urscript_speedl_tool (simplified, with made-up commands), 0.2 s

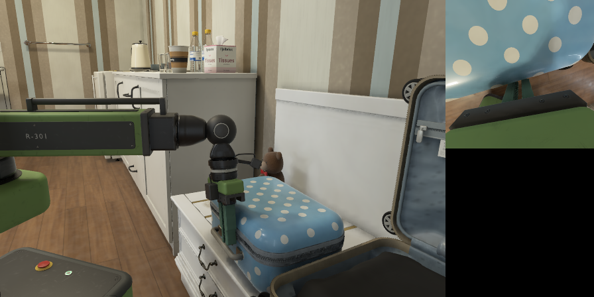R 16 387 659, 8 98 -17, 39 -19 -90, 11. Camera 484, 0 25 97, 100 0 0

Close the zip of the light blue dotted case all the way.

speedl(in_tool([0.002, -0.131, -0.020, 0.08, 0.01, 0.01]), a=5)
rq_move(255)
